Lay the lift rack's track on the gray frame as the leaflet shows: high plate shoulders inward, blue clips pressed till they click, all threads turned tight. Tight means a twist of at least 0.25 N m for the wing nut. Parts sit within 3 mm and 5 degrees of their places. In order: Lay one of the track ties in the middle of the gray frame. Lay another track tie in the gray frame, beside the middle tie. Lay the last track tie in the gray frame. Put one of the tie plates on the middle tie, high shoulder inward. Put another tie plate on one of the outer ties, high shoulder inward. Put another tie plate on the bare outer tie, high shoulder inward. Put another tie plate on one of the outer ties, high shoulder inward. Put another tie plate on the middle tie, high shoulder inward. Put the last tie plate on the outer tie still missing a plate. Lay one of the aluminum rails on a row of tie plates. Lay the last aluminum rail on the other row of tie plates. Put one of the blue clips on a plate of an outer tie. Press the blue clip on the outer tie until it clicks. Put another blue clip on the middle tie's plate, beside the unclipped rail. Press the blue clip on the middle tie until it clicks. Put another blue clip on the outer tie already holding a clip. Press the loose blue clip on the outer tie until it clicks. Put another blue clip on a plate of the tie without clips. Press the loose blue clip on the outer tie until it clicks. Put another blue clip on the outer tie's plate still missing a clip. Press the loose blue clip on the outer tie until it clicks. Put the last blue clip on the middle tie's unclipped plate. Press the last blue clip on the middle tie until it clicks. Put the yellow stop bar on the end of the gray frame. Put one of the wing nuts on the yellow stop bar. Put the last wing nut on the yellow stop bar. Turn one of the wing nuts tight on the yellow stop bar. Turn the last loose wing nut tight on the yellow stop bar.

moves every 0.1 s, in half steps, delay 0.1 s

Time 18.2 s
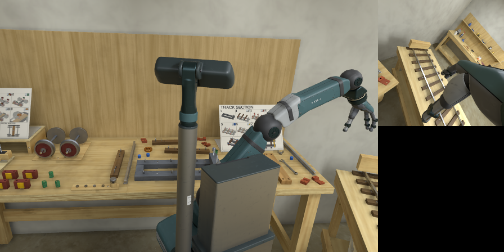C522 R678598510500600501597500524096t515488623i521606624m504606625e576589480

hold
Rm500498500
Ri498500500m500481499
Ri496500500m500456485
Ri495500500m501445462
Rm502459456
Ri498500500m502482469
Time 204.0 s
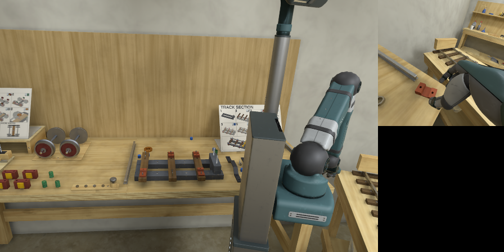C522 R681681551486587546596500529028t515517624i516577625m506543574e648551500

R496510527500494500500
R494510525500494500500
R493510527499494499500
R494510525500494500500
R496512524500496500500
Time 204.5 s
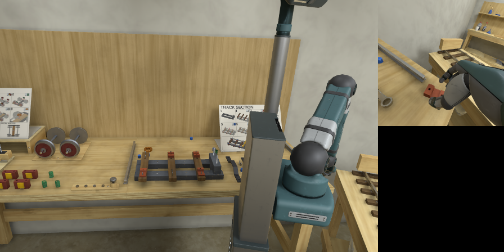C522 R679684558484588545594500534028t515517624i516577625m506543574e647555503

R497516520500496500500
R497522511
R497524503
R500516500
hold
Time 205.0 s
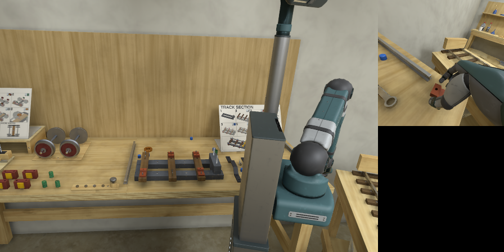C522 R678689562483588544593500536028t515517624i516577625m506543574e648559507

hold
Rt500505500i500496500
hold
Rt500505500
Rt500504500i500497500
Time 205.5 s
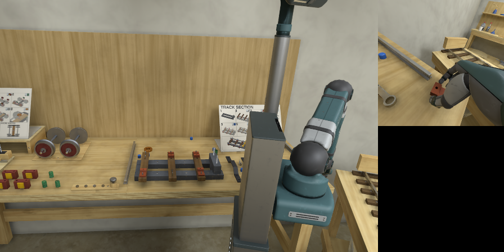C522 R678690562483588544593500536023t515520624i516574625m506543574e648560507

Rt500503500i500497500
Rt500503500i500497500
Rt500504500i500497500
Ri500497500
Rt499499500i499497500
Rt500506499i500495499
Rt501521494i502481495m500500498
Rt504534487i505469488m500500497
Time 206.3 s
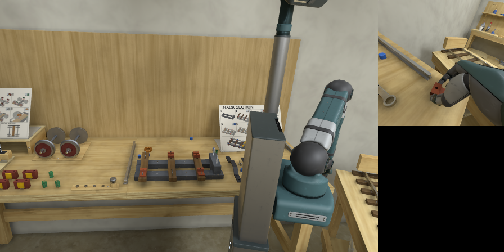C522 R678690562483588544593500536016t515525624i515569625m507543574e648560507

Rt504536484i506466485m500500497
Rt504537484i506465484m500500497
R500496500m500500497
R500486500m500500497
R501474499m500500497
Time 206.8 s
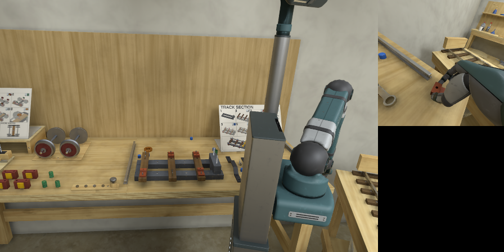C522 R678690562483588544593500536013t515528624i516568625m507544569e648560507

R507460493500502500500
R516446487500504500500m500500497
R523432480500506500500
R528420475500508500500
R534414472497508500500m500501498
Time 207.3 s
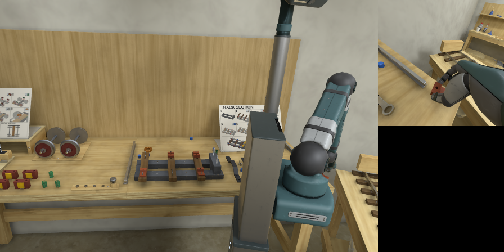C522 R681678560484588545594500534013t515528624i516568625m507544565e645550501

R534412472497508500500
R531418472500508500500
R527426473500508500500
R523442477500506500500
R516456485500504500500
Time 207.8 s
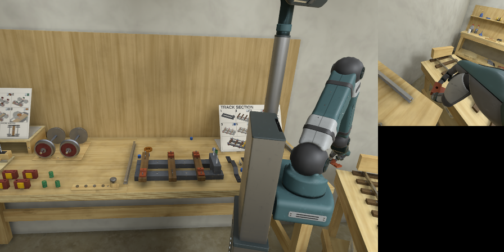C522 R689657553488588545596500526013t515528624i516568625m507545563e639535486

R510476493
hold
R501500499t506536484
hold
hold
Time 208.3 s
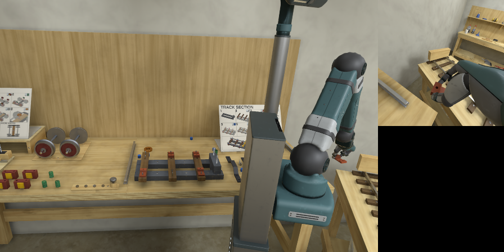C522 R692651551489588545597500524013t515528624i516568625m507545563e637532482

hold
B499500500
B495500501
B490500501
B484500502
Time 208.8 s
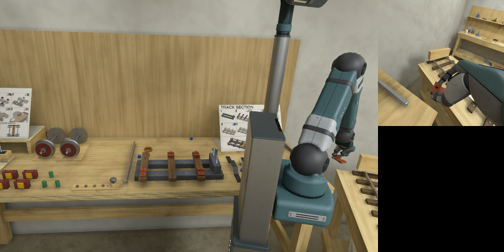C522 R691651551489588545597500525013t516528624i516568625m507545563e636532483

B478500503
B473500504
B468500504
B463500505
B458500505
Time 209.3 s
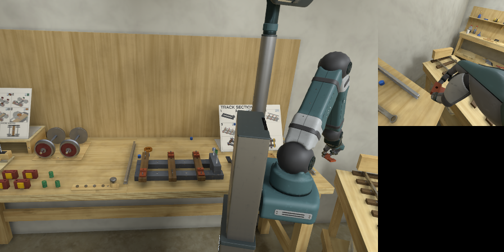C522 R678651554488588545597500526013t516528624i516568625m507545563e624532485

B454500506
B449500507
B445500508
B441499508
B438499508
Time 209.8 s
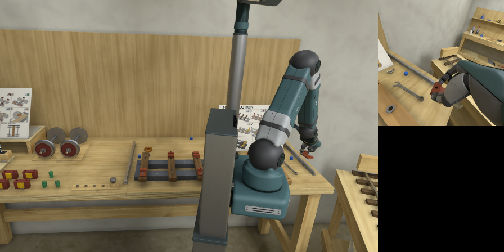C522 R651651560487588545596500528013t516528624i516568625m507545563e599532490

B435500507
B432500506
R500498500500500500500 B429499509
B427499510
R499498499 B425499509
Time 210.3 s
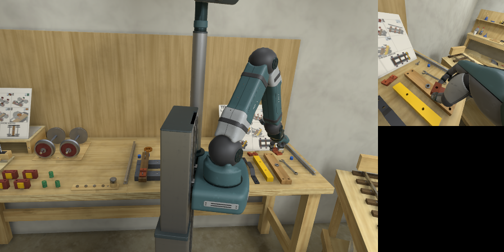C522 R613651567486588545595500531013t516528624i516568625m507545563e563532496

B425499508
B424499509
B423499508
B423499509
B423499509
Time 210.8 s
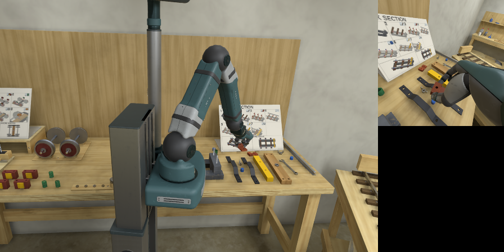C522 R570651574484588544594500534013t516528624i516568625m507545563e522532501

B424499509
B425500508
B427500508
B429499509
B431499510
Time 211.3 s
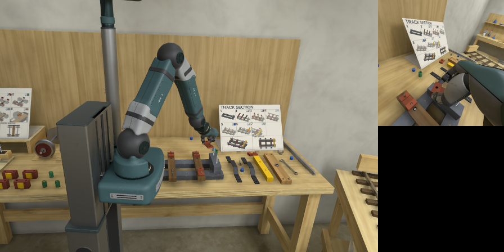C522 R527651579483588544593500537013t516528624i516568625m507545563e481532505

B433499508
B437500506
B440500507
B443500507
B448500508
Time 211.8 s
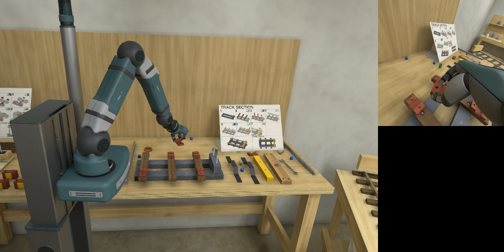C522 R489651583482588543592500539013t516528624i516568625m507545563e446532507

B452500506
B457500506
B461500505
B466500505
B471500504
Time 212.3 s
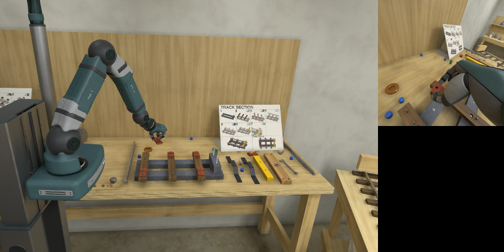C522 R461651585481588543591500541013t516528624i516568625m507545563e420532508

B477500503
B482500502
B488500502
B493500501
hold
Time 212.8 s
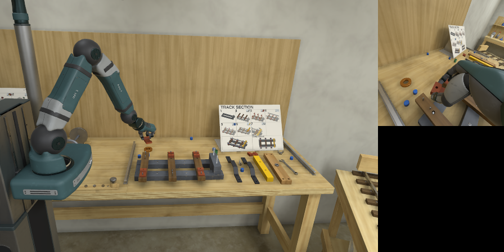C522 R448651586481588542591500542013t516528624i516568625m507545563e408532508

Rt506535484
hold
hold
hold
R521508485500506500500
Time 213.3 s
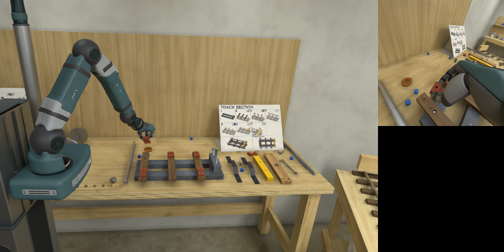C522 R448651586480588542591500542013t518528624i516568625m507545563e407532508

R544516468500512500500
R562524452500516500500
R574528441499518499500t502535485
R579534432499520499500
R579534427499520499500
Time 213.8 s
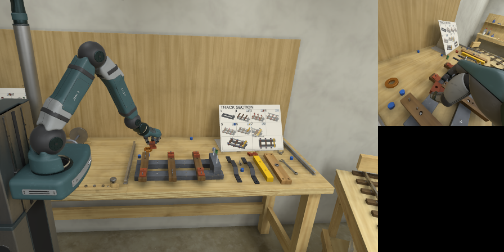C522 R460656577485589544594500533013t518528624i516568625m507545563e414534508

R577534424499522499500
R574532421499522499500
R568532421499520499500
R560530427497518500500
R544528442499514499500
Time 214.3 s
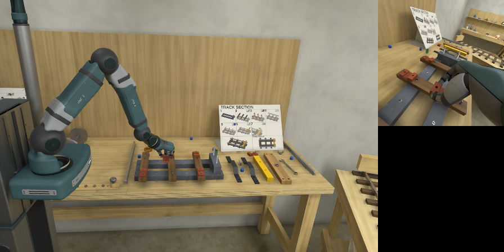C522 R479665559494589545599499514013t518528624i516568625m507545563e426540505

R530524459499510499500
R514514477
hold
R501500496
Rt501535485
